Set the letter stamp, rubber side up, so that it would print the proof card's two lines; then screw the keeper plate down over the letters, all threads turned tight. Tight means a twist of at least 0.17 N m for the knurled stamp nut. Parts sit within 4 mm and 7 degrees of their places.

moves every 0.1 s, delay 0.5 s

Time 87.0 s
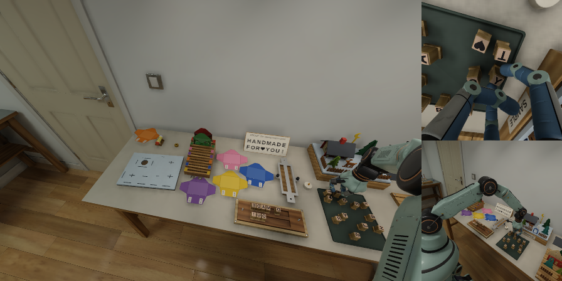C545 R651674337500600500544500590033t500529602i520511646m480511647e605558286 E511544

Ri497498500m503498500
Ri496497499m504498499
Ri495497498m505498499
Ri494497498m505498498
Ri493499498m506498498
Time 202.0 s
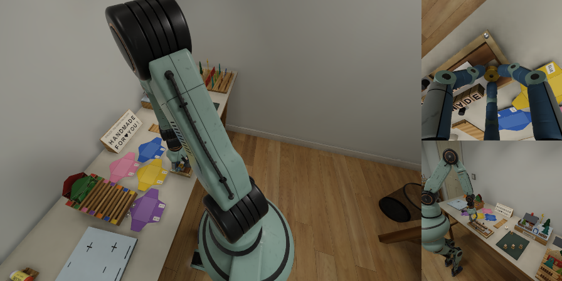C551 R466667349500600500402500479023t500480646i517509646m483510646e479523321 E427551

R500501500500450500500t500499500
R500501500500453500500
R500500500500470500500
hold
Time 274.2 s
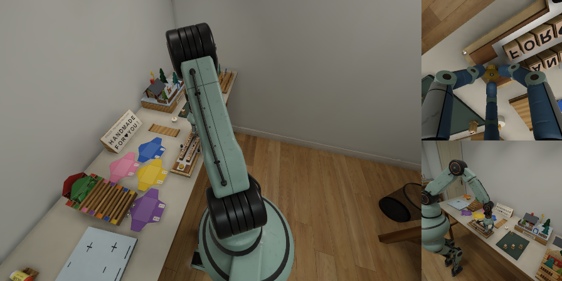C551 R484667404500600500409500458024t500480647i517510647m482510647e491539347 E427551

R500500500500488500500
hold
hold
R500502500t500506500i496498500m504498500
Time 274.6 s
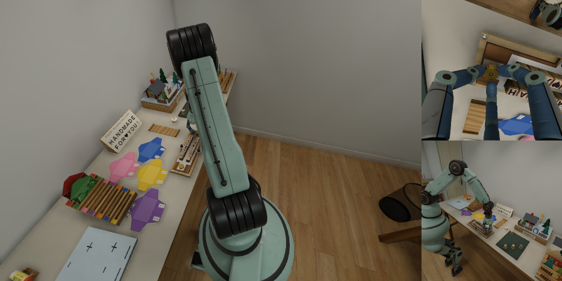C551 R484667404500600500470500405024t500480647i517510647m482510647e491539347 E427551

R500503500500504500500
R500502500500524500500t500506500i496498500m504498500
R500501500500545500500t500500499i496497500m501500500
R500501499500554500500t500504498i496498498m503497498
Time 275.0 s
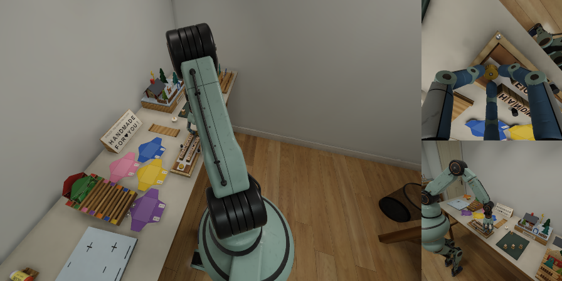C551 R484667404500600500489500401024t500480647i517510647m482510647e491539347 E427551

R500501499500556501500t500507497i493496496m507494496
R500501500500556501500i493498496
R500501500500556500500
R500502500500557500500t500504498i494498497m506495497
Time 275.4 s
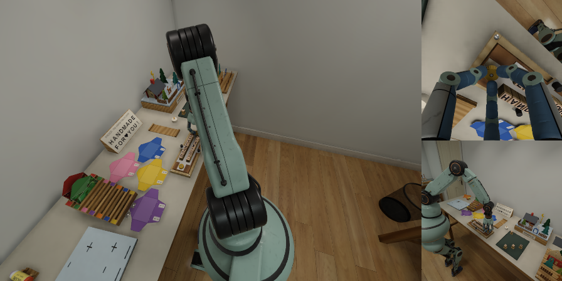C551 R484668404500600500466500406017t500484647i514508647m485509647e491539348 E427551

R500502500500557500500i493497496m507494496
R501502500499556501500t500505498i492496496m508494496
R501502500499556501500t500505497i491496495m509493495
R501502500500556500500t500506497i489495494m510492494
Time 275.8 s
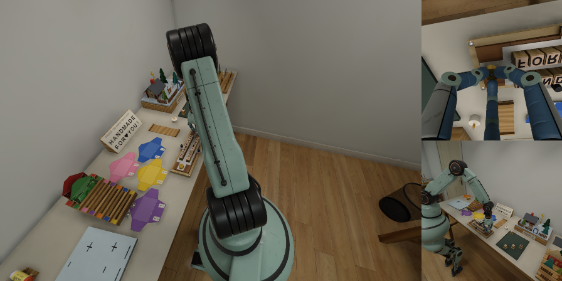C551 R484668404500600500408500461010t500489645i512506645m488509646e491539348 E427551

R501502500500557500500
R501502500500557500500t500507496i488494493m511491493
R501502500499556500500
R501502500500556501500
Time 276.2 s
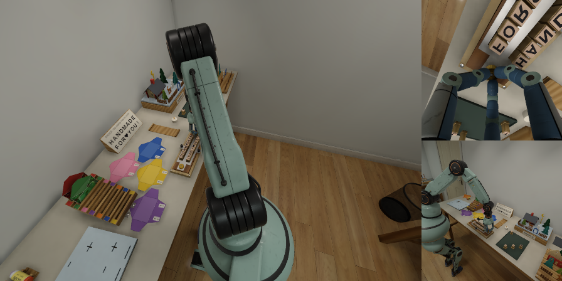C551 R484668404500600500410500543010t500489645i512506645m488509646e491539348 E427551

R501502500500556501500
R501501499500556500500
R501501499499556500500
R501501499500556500500
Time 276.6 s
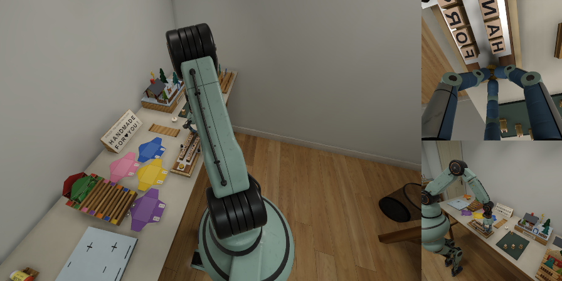C551 R484668404500600500471500596010t500489645i512506645m488509646e491539348 E427551

R501501499500557500500
R501501499500557501500
R500501499500556501500
R500501499500556500500
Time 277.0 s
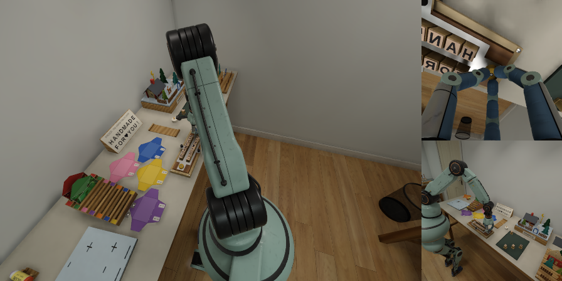C551 R484668404500600500551500586010t500488645i513505645m488509645e491539348 E427551

R500501499500556500500
R500501499500556500500
R500501499500555501500
R500501499500556501500
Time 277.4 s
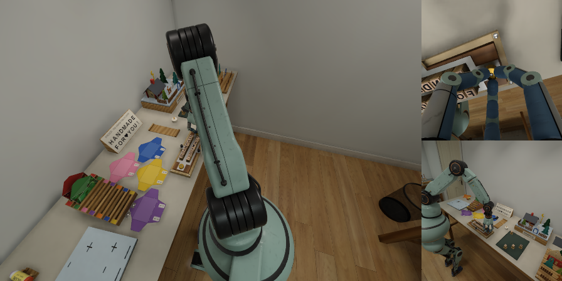C551 R484668404500600500598500519010t500488645i513505645m488508645e491539348 E427551

R500501500500553500500
R500501500499533500500
hold
R500501500500502500500
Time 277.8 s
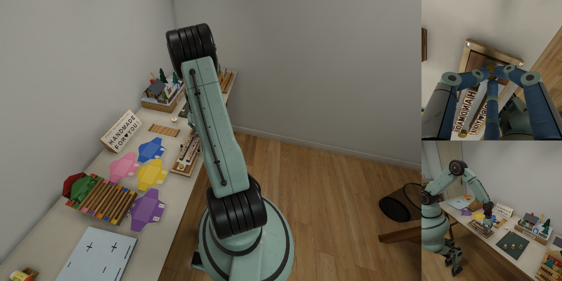C551 R484668404500600500580500440010t500488645i513505645m488508645e491539347 E427551

hold
hold
R500500500i488495494
R500498500500496500500t500504498i492498496m507495496
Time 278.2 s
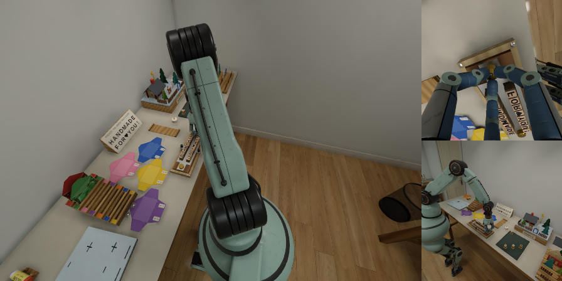C551 R484668404500600500531500405010t500488645i512505645m488508645e491539348 E427551

R500498500500479500500t500497500i500502499m500499499
R500499500500460500500t500492501i505505501m495502501
R500499500500451500500t500491502i507506502m494503501
R500500500500450500500i506504502
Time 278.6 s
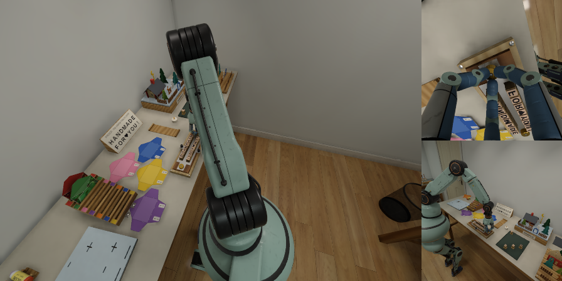C551 R484668404500600500531500405010t500488645i512505645m488508645e491539348 E427551

R500500500500450500500t500498501
R500500500500450500500
R500500500501450500500
R500500500501450500500
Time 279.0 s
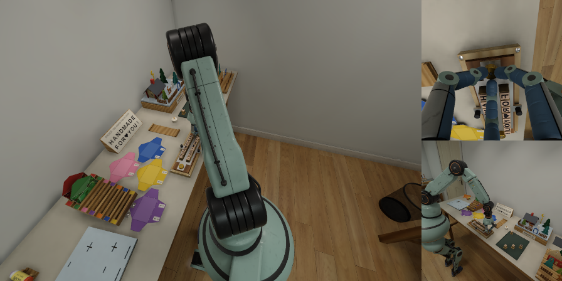C551 R484668404500600500572500431020t500481646i515509646m485509646e491539347 E427551

R500500500500450499500
R500500500500450499500
R500500500500450500500
R500500500500450500500
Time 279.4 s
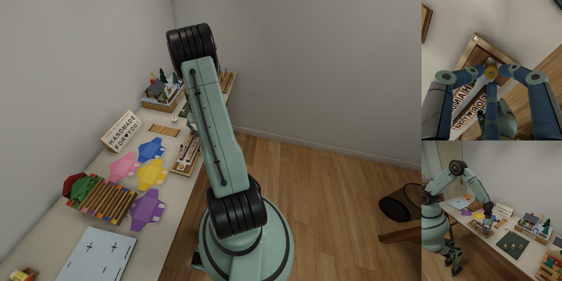C551 R484668404500600500600500499025t500479647i518510646m482510646e491538347 E427551

R500500500500450500500
R500500500500450499500
R500500500500449499500
R500500500500450500500
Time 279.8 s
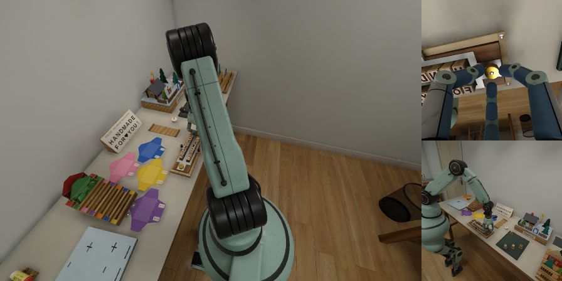C551 R484668404500600500574500568025t500479647i518510646m482510646e491538347 E427551

R500500500500450500500
R500500500500450499500
R500500500500450499500
R500500500500453500500
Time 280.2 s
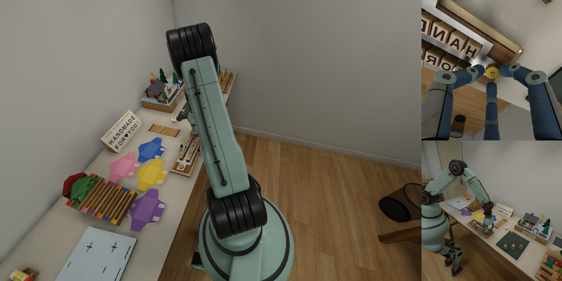C551 R484667404500600500508500600025t500479647i518510646m482510646e491538347 E427551

R500500500500471500500
R500500500500490500500
hold
hold
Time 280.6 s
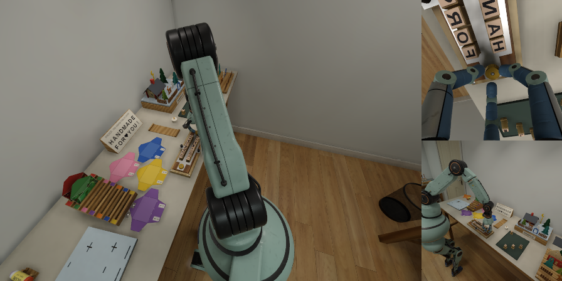C551 R484667404500600500437500578025t500479647i518510646m482510646e491538347 E427551

R499502501t500506500i496498500m504498500
R499503501
R499503500t500506500i496497500m504498500
R500502500t500501499i496497500m504498500
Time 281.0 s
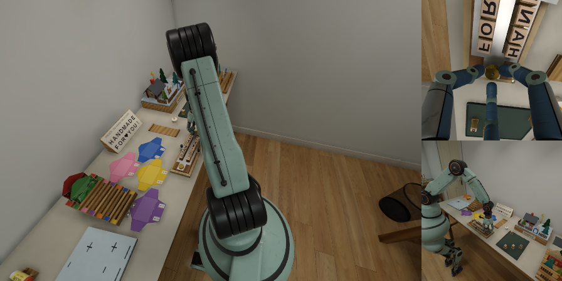C551 R484667404500600500419500559025t500479647i518510646m482510646e491538347 E427551

Ri498499500m501500500
Rt500507497i493496496m507496496
Rt500508497
hold
Rm504497498
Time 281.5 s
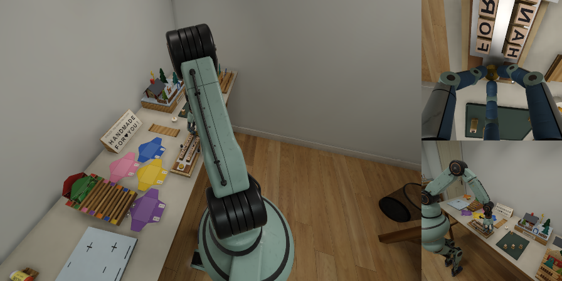C551 R483668404500600500419500559017t500484647i515509647m485509647e491539348 E427551

Ri494497497m505497497
Rt500504499i493496497m507496497
Rt500505498i492495496m508495496
R500504500500502500500
R500506500500506500500t500507497i490494495m510494495
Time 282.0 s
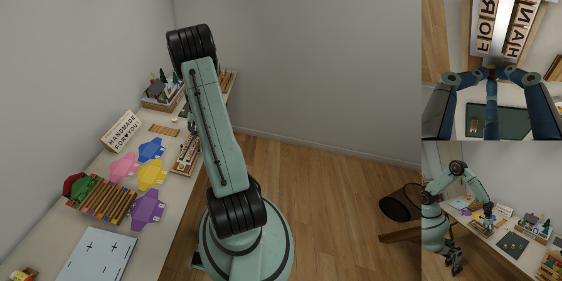C551 R483668405500600500419500559010t500488645i512507645m488507645e491539348 E427551

R500506500500518500500i489494494m511493494
R499506500499530500500t500508496i488493493m512493493
R499506500499535500500t500509495i487492492m513492492
R500506500500536500500t500510495i486492492m514492492
R500506500500537500500t500511495i485492491m515491491
R500506500500537501500t500512494i484491490m516491490
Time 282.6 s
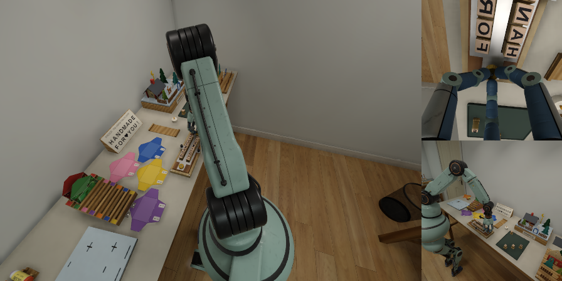C551 R483668405500600501424500565010t500489645i512507646m488507645e491539348 E427551

R500506500500537501500t500513493i483490489m517490489
R499506500500537500500i482490489
R499506500500537500500t500514493i481489488m518489488
R500506500500537500500t500515492i480489487m519488487
